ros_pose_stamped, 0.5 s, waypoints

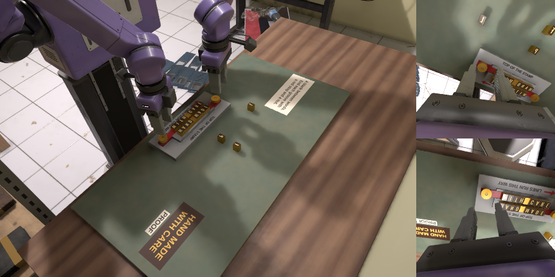R 396 -108 112, 0 0 -100, -39 92 0, 37. L 415 96 111, 0 0 -100, 31 -95 0, 38. Camera 871 -423 687, -46 46 -76, 76 64 -8
right_pose: {position: {x: 0.3963, y: -0.1081, z: 0.1122}, orientation: {x: 0.198, y: -0.980, z: -0.002, w: 0.002}}
right_gripper: {position: 0.0371}
left_pose: {position: {x: 0.4150, y: 0.0965, z: 0.1113}, orientation: {x: 0.988, y: 0.157, z: 0.001, w: 0.002}}
left_gripper: {position: 0.0375}

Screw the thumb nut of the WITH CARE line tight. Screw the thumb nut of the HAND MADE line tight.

right_pose: {position: {x: 0.4356, y: -0.1072, z: 0.1287}, orientation: {x: 0.635, y: -0.772, z: 0.000, w: 0.000}}
left_pose: {position: {x: 0.4548, y: 0.0977, z: 0.1280}, orientation: {x: 0.776, y: 0.630, z: 0.000, w: 0.001}}
